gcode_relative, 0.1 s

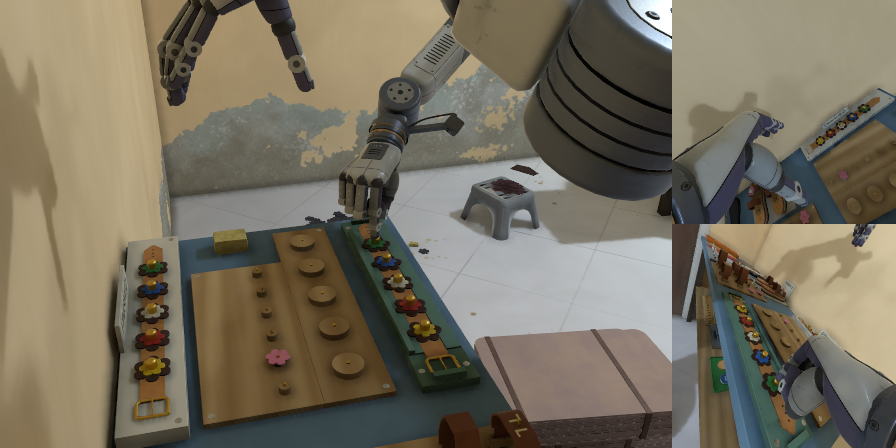R 427 -239 30, 12 33 -94, 55 76 34, 0, tips 21 44 80, 17 48 124, 6 44 75, -10 40 66, -22 39 60. L 609 29 356, 0 0 -100, -100 0 0, 96, tips 15 12 123, 21 -106 124, 4 -106 125, -13 -107 122, -28 -104 102. Base. Camera 608 659 546, -12 -87 -48, -99 14 -1

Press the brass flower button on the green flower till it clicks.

G4 P0
